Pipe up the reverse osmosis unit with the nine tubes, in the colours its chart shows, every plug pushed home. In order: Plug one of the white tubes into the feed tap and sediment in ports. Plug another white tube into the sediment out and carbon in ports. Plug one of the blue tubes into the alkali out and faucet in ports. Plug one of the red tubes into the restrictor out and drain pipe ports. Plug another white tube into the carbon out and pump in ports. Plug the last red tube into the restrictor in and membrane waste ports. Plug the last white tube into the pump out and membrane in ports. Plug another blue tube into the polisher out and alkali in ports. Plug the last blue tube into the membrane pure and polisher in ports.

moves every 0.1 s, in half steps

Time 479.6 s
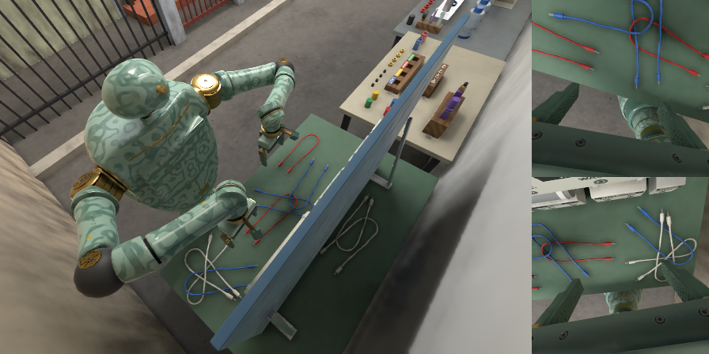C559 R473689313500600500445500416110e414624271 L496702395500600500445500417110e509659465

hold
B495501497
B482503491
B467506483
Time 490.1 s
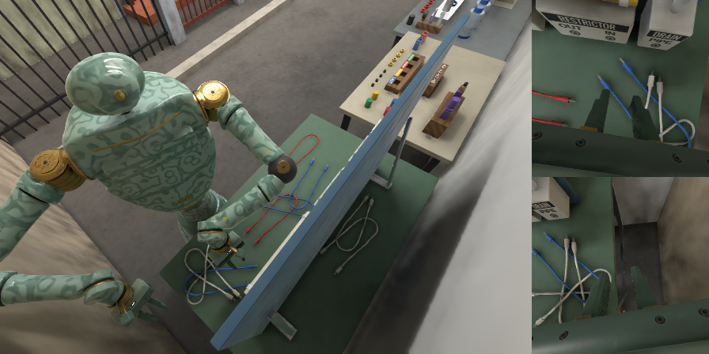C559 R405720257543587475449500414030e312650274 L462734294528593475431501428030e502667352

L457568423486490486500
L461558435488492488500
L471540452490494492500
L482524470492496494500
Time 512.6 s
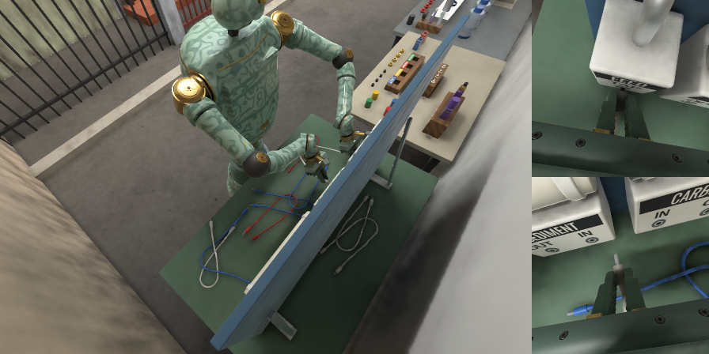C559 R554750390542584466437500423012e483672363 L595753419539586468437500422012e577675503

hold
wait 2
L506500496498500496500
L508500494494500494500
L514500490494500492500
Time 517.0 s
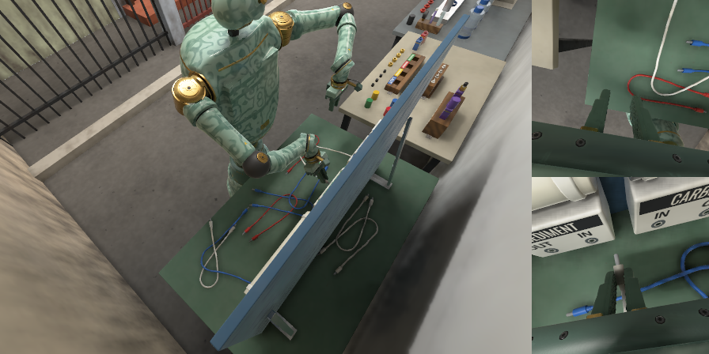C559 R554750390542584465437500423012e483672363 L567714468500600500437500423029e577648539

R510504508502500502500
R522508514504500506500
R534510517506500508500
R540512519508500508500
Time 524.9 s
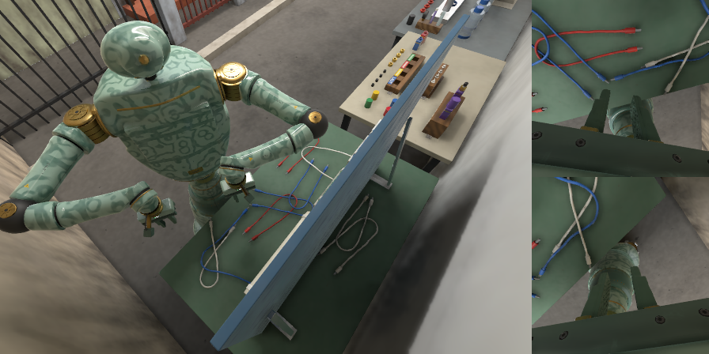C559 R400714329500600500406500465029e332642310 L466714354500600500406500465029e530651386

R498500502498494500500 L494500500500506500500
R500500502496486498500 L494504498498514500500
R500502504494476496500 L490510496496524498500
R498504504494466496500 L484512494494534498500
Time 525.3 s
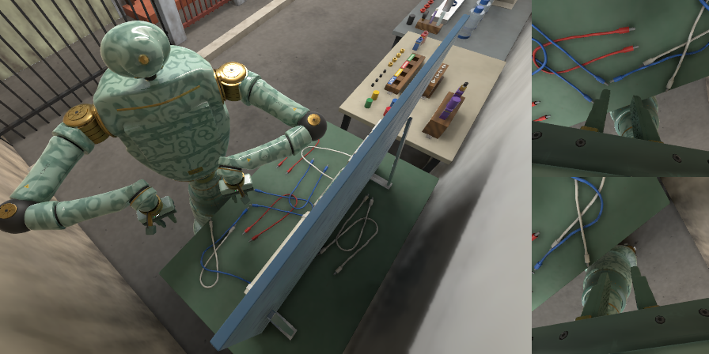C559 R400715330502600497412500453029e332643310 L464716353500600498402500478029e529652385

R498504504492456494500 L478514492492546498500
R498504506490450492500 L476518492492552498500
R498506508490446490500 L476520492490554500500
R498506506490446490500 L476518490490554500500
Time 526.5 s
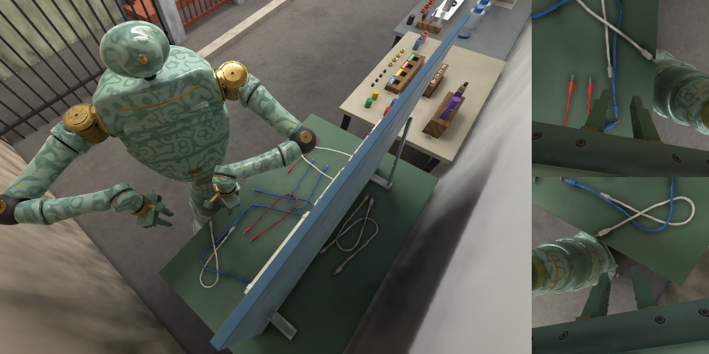C559 R399718334532595504510500400029e312653320 L448728348483598489444500583029e524669384

R494504510500446486500 L476518494494556508500
R494504510502446488500 L476518494496554508500
R494504508504446488500 L476518492496554508500
R496504508506446488500 L476520492498554508500
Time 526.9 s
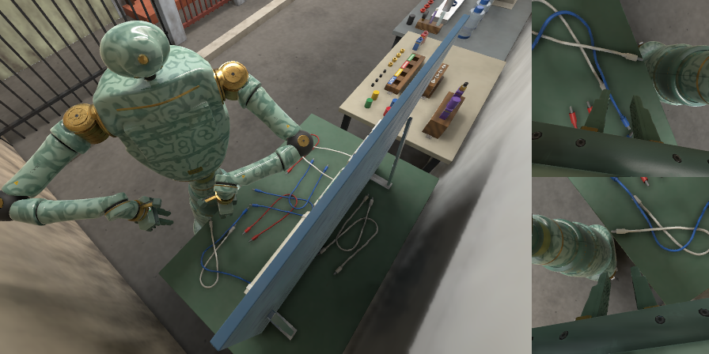C559 R397719336536591519548500412029e307653323 L443732346473596495482500598029e521672384

R496504508506446488500 L478520494498554508500
R494504510506448490500 L478518494500556510500
R494504508506456492500 L478518494500556510500
R496502506506464494500 L476518494500554510500
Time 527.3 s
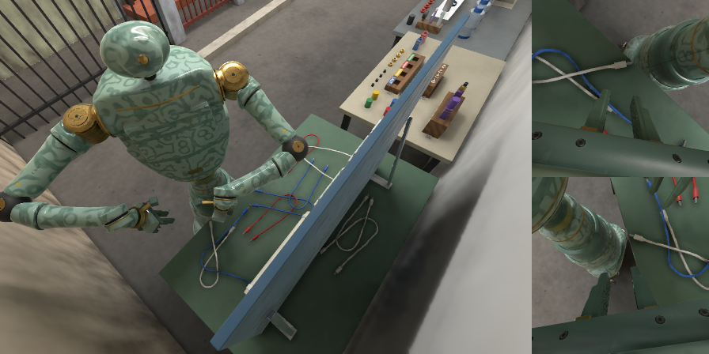C559 R396720338532587536575500434029e308654323 L438736345467594508522500597029e517675381

R498502504504476498500 L476518494502554508500
R500500502502488498500 L478518494504554508500
R498500502 L478520494504554508500
R498500502500498500500 L478520494504554508500
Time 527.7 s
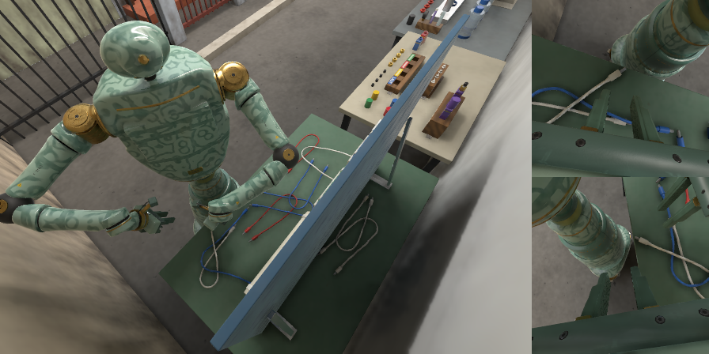C559 R396721338530586540580500441029e309655322 L433741343468592524559500581029e509678375

L478518496504556506500
L478518494506556506500
L478518494506554506500
R500498500 L478518494506552504500
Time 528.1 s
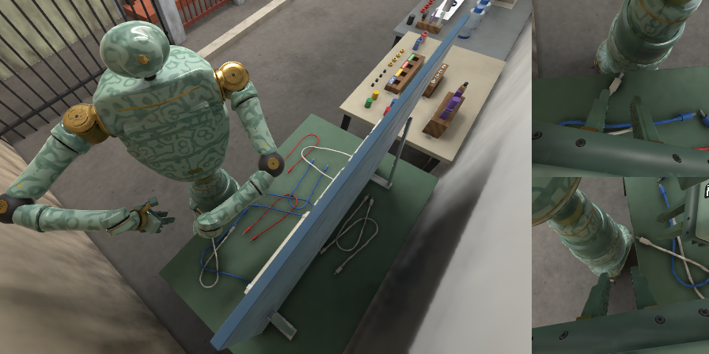C559 R396721338530587540581500441029e310655322 L429745342477589540586500551029e496680368

L482516494506548504500
L484514494506540502500
L490510496504530502500
L494506498500518500500
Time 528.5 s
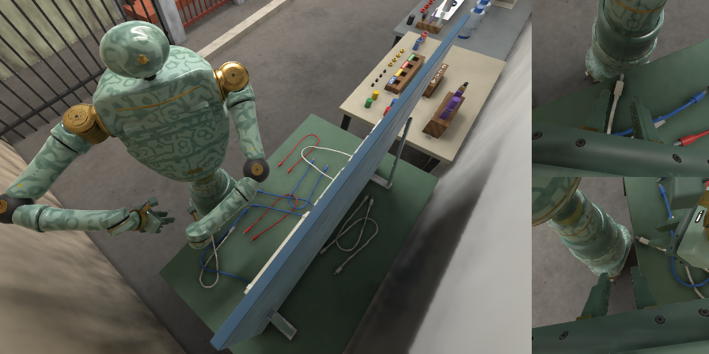C559 R396720338530587540581500441029e310655322 L426748340487586549597500526029e483681364

L496502500500508500500
hold
hold
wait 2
L500512506
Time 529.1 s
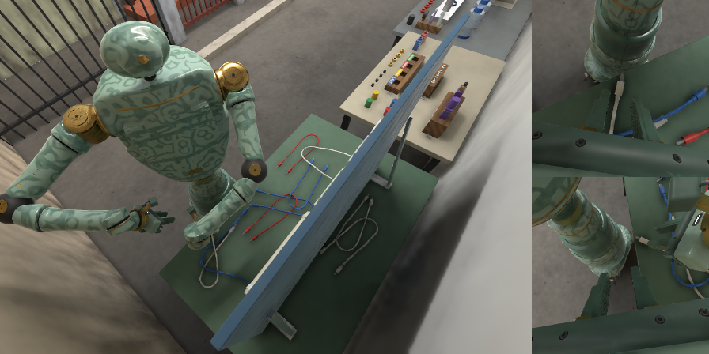C559 R396720338530587540581500441029e310655322 L425748340488586549597500524029e481681363

L498528512
L496548518500502500500
L494560520498504500500
L496556518
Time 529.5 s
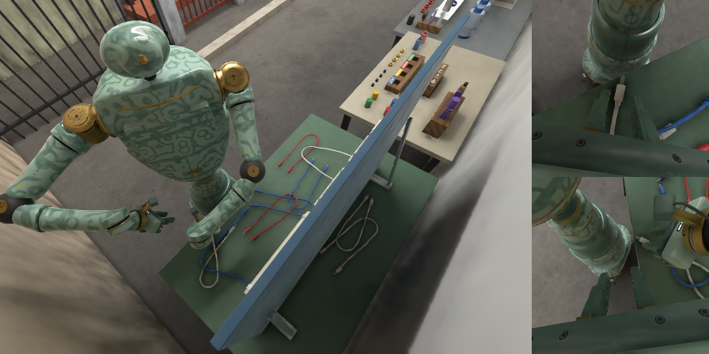C559 R396720338530587540581500441029e310655322 L425757343489587549598500522029e478686366

L496542512
L500526506
L500512502
L500506500
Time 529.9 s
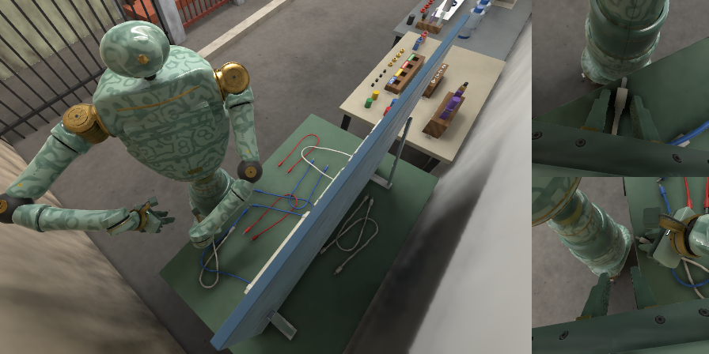C559 R396720338530587540581500441029e310655322 L424763345489587549598500522030e476689368

hold
L500506500500500500500
hold
hold
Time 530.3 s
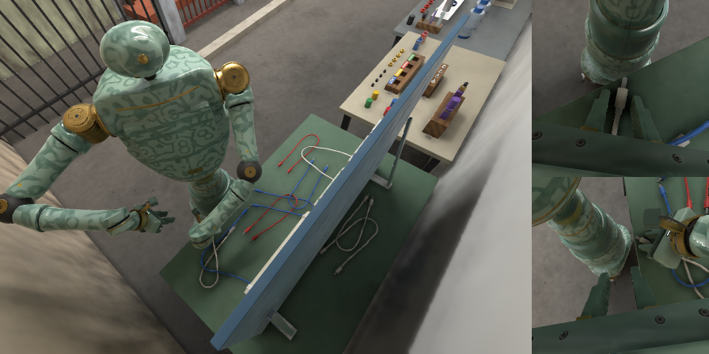C559 R396720338530587540581500441029e310655322 L424763345489586549598500522030e476689368

L500502500
L500500500498500500470
L500498500
hold
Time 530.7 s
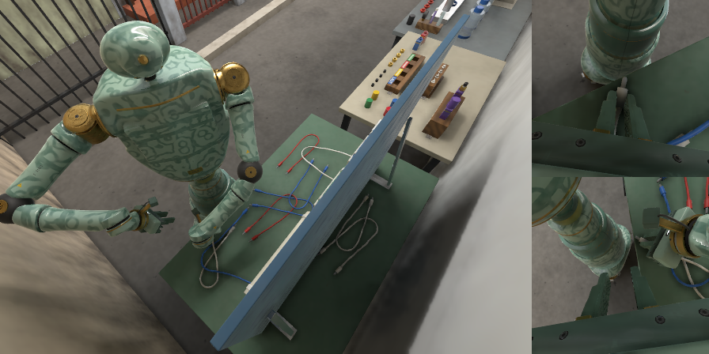C559 R396721338530587540581500441029e310655322 L424763345489587548598500522012e476689368

L500498500500500500500
L502498500
L504490500500502500500
L508478500
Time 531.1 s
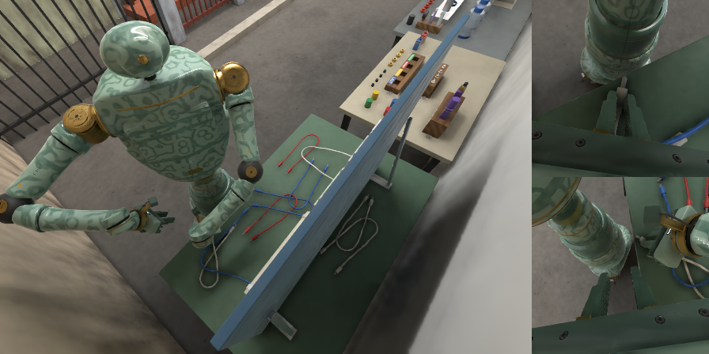C559 R396720338530587540581500441029e310655322 L425762345490587548598500521012e477688368

R502502500 L518464498500506500500
R508504500 L530452496500510500500
R526512500 L552444491502518500500
R544522499 L574442491502524500500
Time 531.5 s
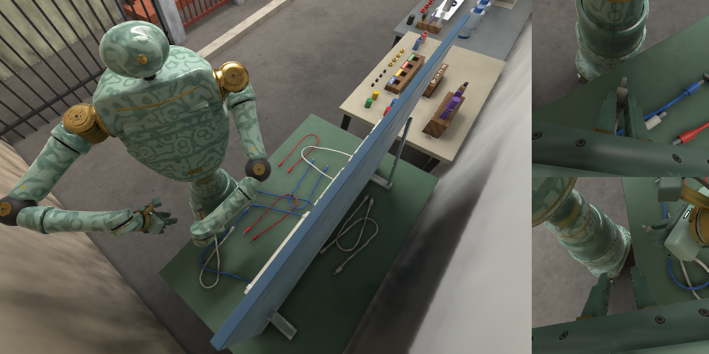C559 R400722338530586540581500441029e312656320 L433751343494587549599500511012e484684366

R568536499 L594448489502530500500
R588546497 L608454486502536500500
R600550496 L614456484502538500500
R606554496e608538480 L616456484500538498500
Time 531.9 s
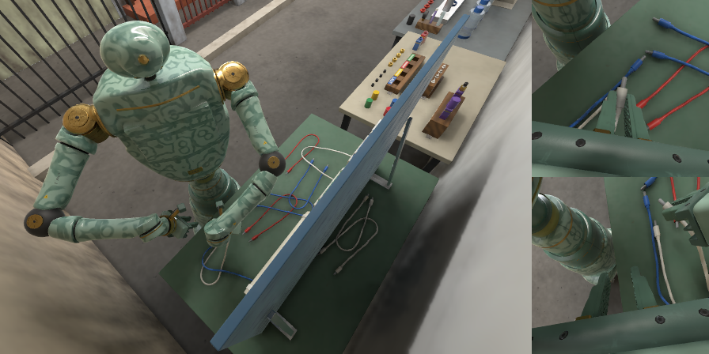C559 R419733337529586541581500441029e330664315 L456741340507587549599500486012e497676366

R608556496 L616458486500540498500
R606556494 L614460486502538498500
R594550495 L598464486502532500500
R578544497 L576472489502526500500
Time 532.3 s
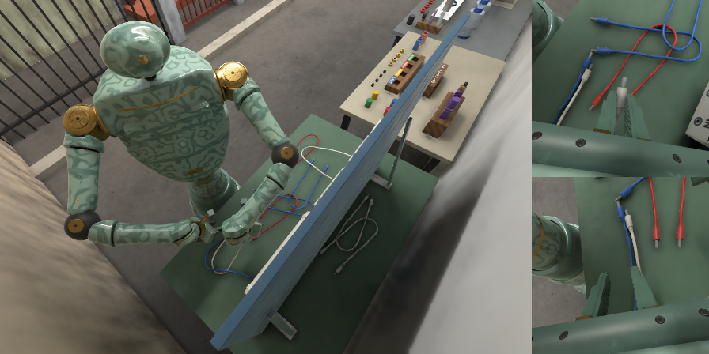C559 R440744336529586541581501442029e353673314 L478733337519587546592500461012e507669369

R554530497 L550480493500518498500
R534518497 L528488498500510498500
R516508498
L502498500
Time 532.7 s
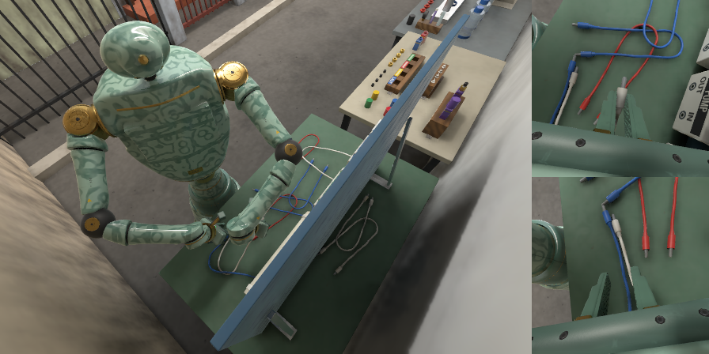C559 R446748336529587541581500441029e362676317 L483731336523587545589500455012e510667370

R500500500
R500500500500502500500
hold
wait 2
R498498502
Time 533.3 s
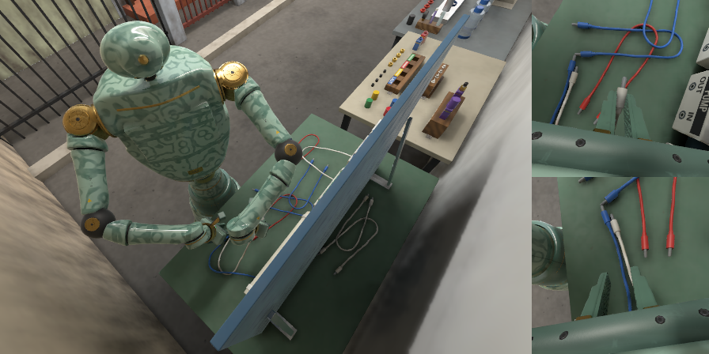C559 R446748336530586540580500441029e361676317 L483731336523587545590500455012e510667370

L498500500
hold
hold
hold
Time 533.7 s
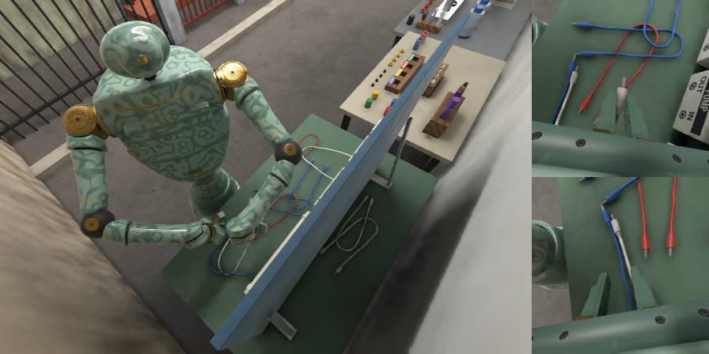C559 R446748336530587540580500441029e361676317 L483732336523587545590500455012e510667370

hold
hold
R500502496496498502500 L502494500
R500504490490498506515 L508486500
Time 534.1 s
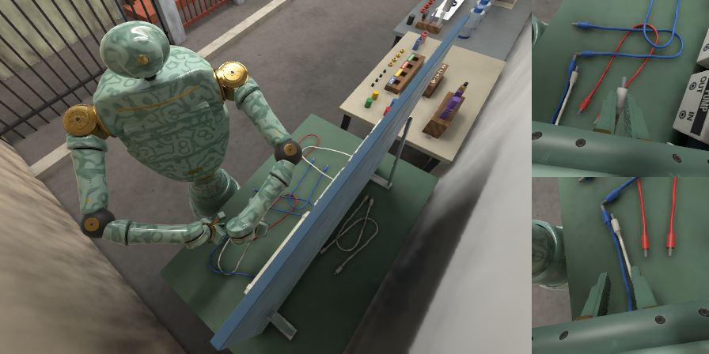C559 R446748336529587540581500441029e362676317 L483731336523587545590500455012e510667370

R502508482482498512500 L516476498
R504512474474496518500 L520470496
R503516464468494523500 L522466496
R503518458462494527500 L522466496
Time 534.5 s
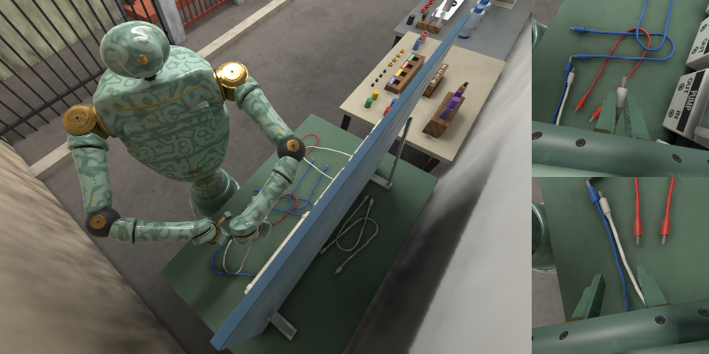C559 R447751330517595525583500443044e370672316 L487725335523587545590500455012e513662370

R503516462464496525500 L516474498
R503512468468496521500 L510484498
R502508476478496514500 L504492500
R500506484486498508500
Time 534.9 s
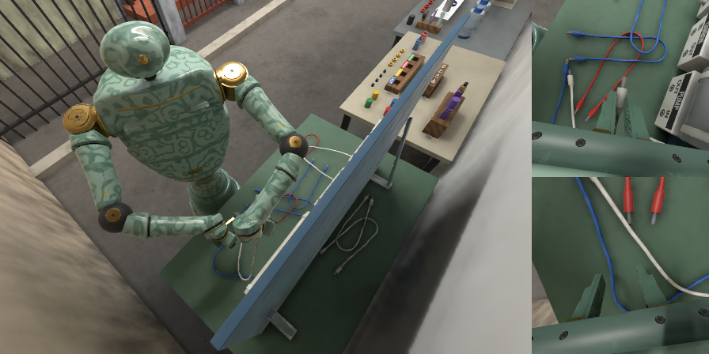C559 R447754323501600503584501446044e380668318 L490722335523586545590500455012e514660370

hold
R500500500496500500500
hold
hold
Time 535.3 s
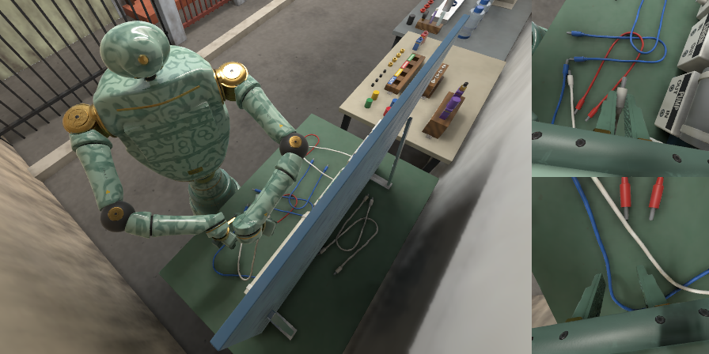C559 R448754322500600500584499446044e381668318 L490722335523586545590500456012e514659370

R502502506500500500460
R504504512500498500460
R508510522500498502470
R512514530
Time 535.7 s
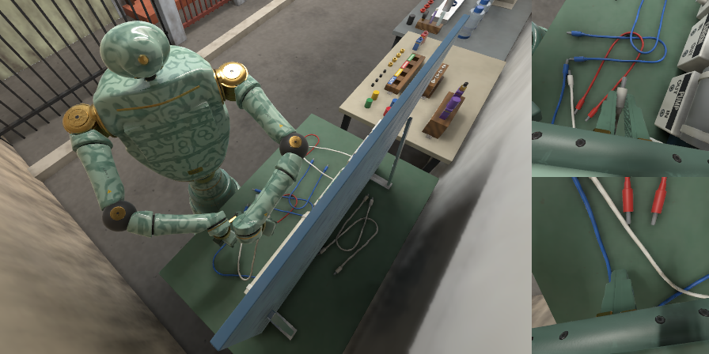C559 R449755324500600500585500447000e383669320 L490722335523586545590500456012e514659370

R515522532500498500500
R512526526
R506528516e514514514
R502530508
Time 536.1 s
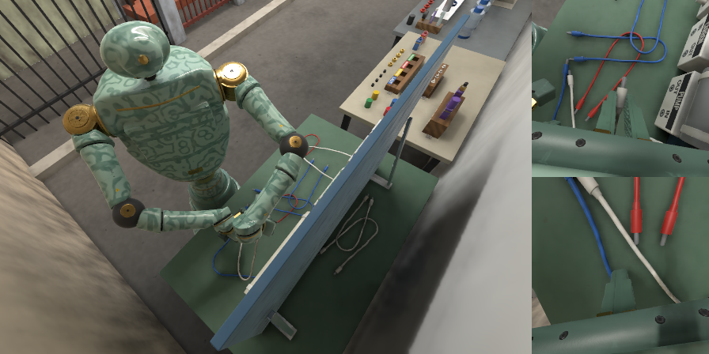C559 R451761329500600500585500448000e387672323 L490722335523586545590500456012e514660370

R500526502
R500520500
R500512500
R500508500
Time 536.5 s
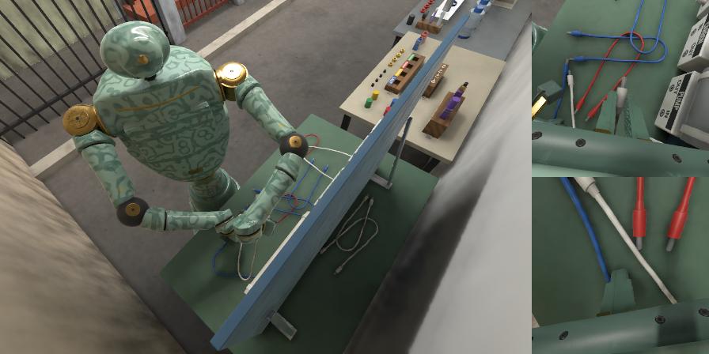C559 R451765329500600500585500448000e388675325 L490722335523586545590500456012e514660370

hold
hold
R496500504
R490498508
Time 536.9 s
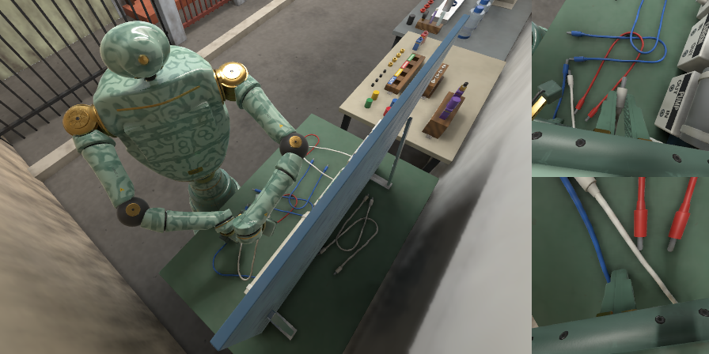C559 R451766330500600500585500448000e387675325 L490722335523586545590500456012e514660370

R480498514
R474498514
R474492514 L500498502
R480480512502500500500 L502496504
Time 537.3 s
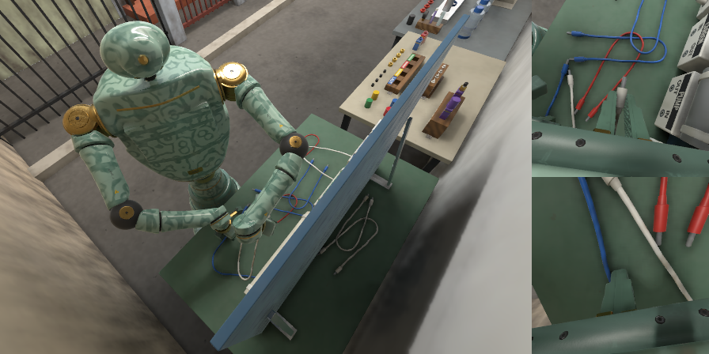C559 R446765333500600500585500448000e383674322 L490721335523586545590500456012e515660370

R492464510504498500500 L510488512
R504454510506494498530 L516482522
R522458518516486492500 L522476530
R535470531526476488500 L525474532
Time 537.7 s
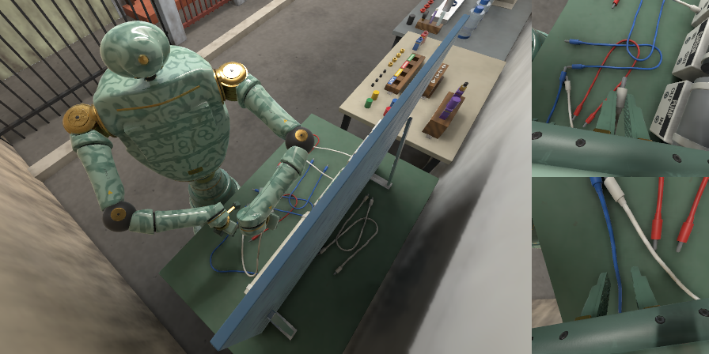C559 R448756336504600508589500454030e381671319 L494717339523587544590499455012e519657374

R541478539532470485500 L520480524
R545482543536468485500 L512488516
R545484543540466487500 L506492508
R543484543538468489500
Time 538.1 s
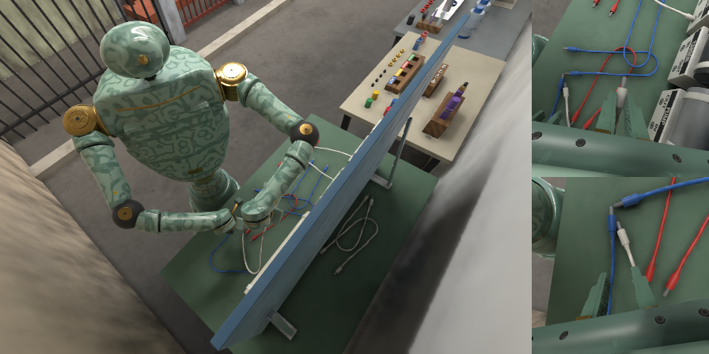C559 R458753345508593537597501477030e384675323 L496715342523586545590500456012e523654377

R535488535530474492500
R524490526522482496500
R512494514512490498500
hold
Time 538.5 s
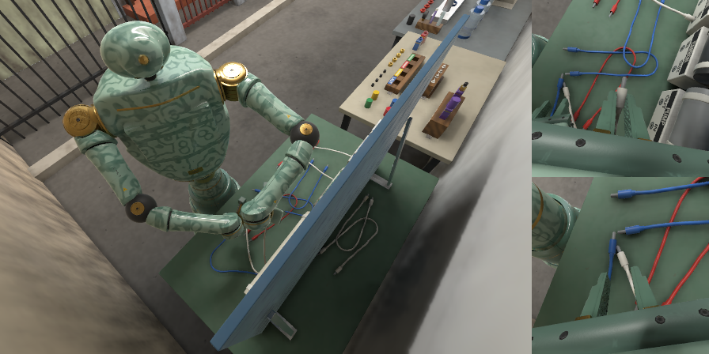C559 R462751349505586550599500489030e391678329 L496715342523586545590500456012e523654377

R500500500
hold
hold
R502504508500494500500
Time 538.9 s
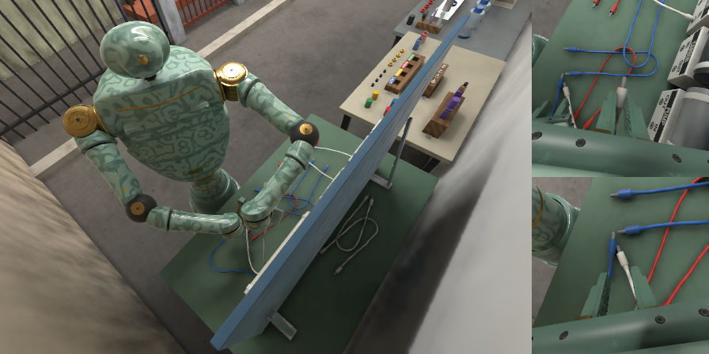C559 R462751349505587550599500489030e391678329 L496715342523586545590500456012e523654377

R506512516500488500500
R512524524500482500500
R514536526498478500500
R512544524498480500500
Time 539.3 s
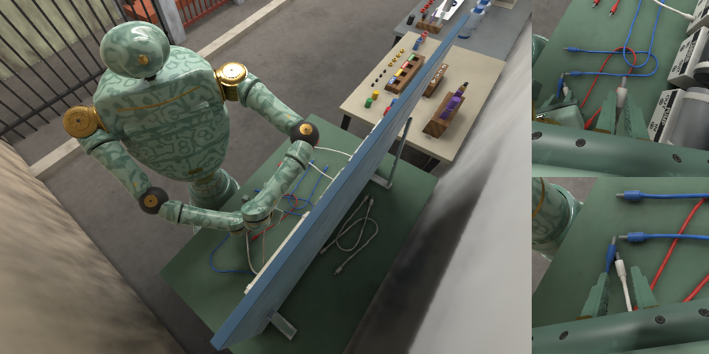C559 R465757354498586550600500503030e399680337 L496715342523586545590500456012e523654377

R506546516498488500500
R502538510
R500528504
R500514500
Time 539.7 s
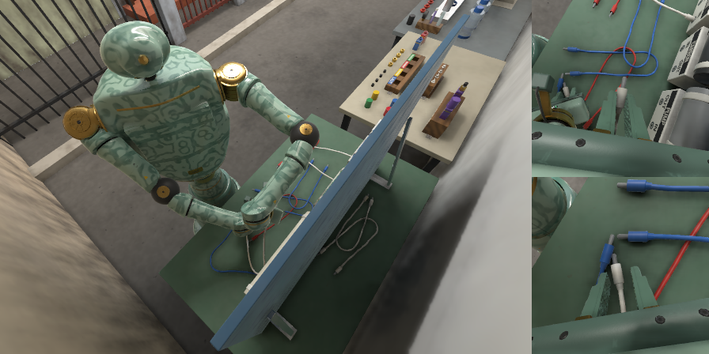C559 R465764356496586550600500507030e405683347 L496715342523586545590500456012e523654377

R502504500
R500502500
hold
hold
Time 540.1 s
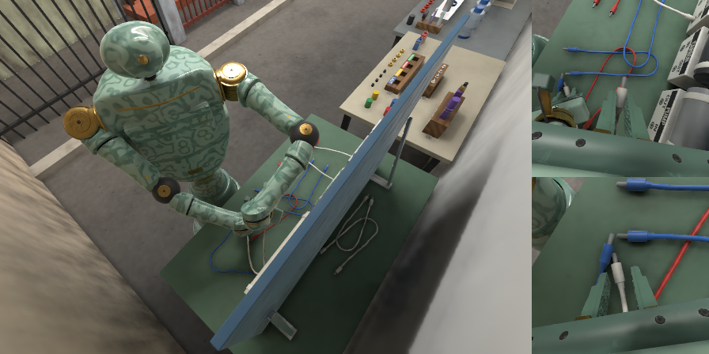C559 R465764356496587550600501507030e406683347 L496715342523586545590500456012e523654377

hold
hold
hold
R500498500
R500496500500500500470
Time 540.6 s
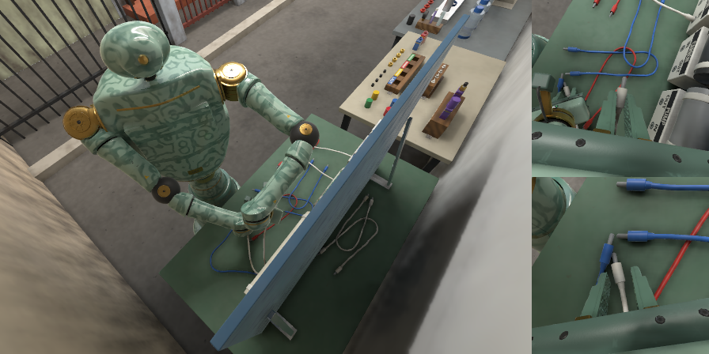C559 R465764356496587550600501507030e406683347 L496715342523586545590500456012e523654377

R500496500
hold
hold
L498500502
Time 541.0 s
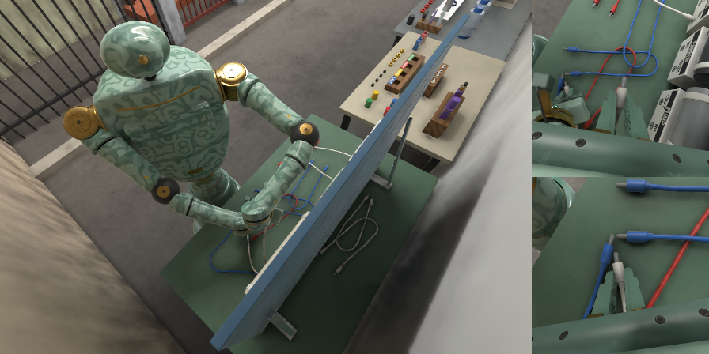C559 R465764356496587550600501507012e406683347 L496715342523586545590500456012e523654377

L496496504498494502500
L492492508496486502500
R500496500 L486488516494474502500
R500490500 L480484522494464502500
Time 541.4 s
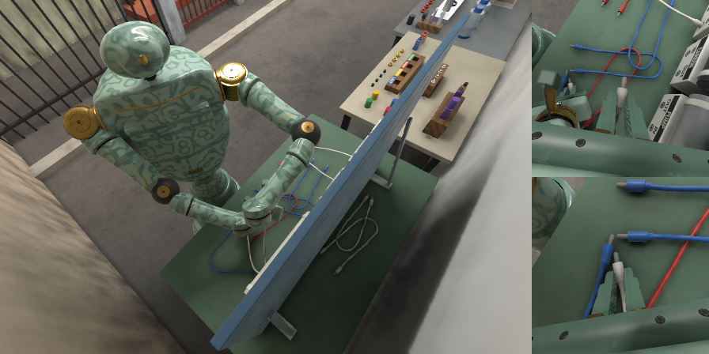C559 R465764356496587550600501507012e405683347 L495714344517588545594500465012e525653379

R498476498500504500500 L476478528492454504500
R494460496500510500500e459486441 L473474532490448502500
R490442492498520500500e445476423 L473474532490444502500
R484428486498528500500 L473474532490444500500
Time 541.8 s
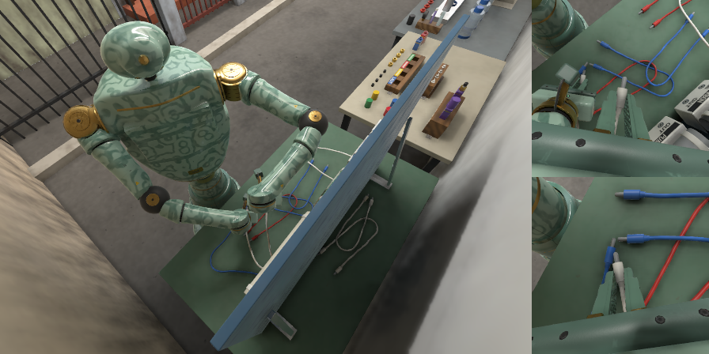C559 R465756355500588548600500499012e398680335 L489709351500591541600500501012e531649386

R482424480498540500500 L472474530490444500500
R478426476498548500500 L474474528490444498500
R476428474498552502500 L484478524492444498500
R476428472498556502500 L492482520492444498500
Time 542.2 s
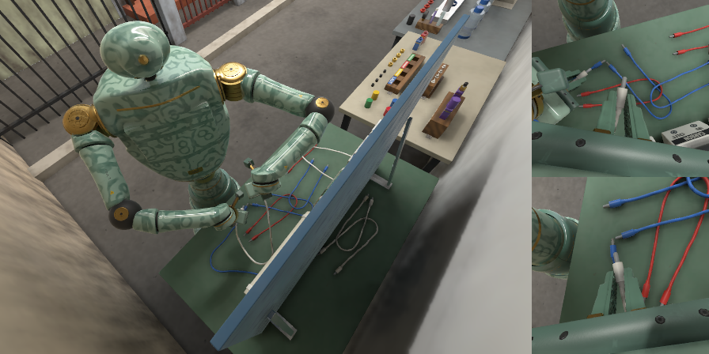C559 R460740350516589543594500466012e382671320 L484704357486594531591500542012e537646396

R476430470496556504500 L500486514494444496500
R476430470496556504500 L504488512494444496500
R476432470496556504500 L508488510494446494500
R478434472498556504500e460432475 L508488510494446494500
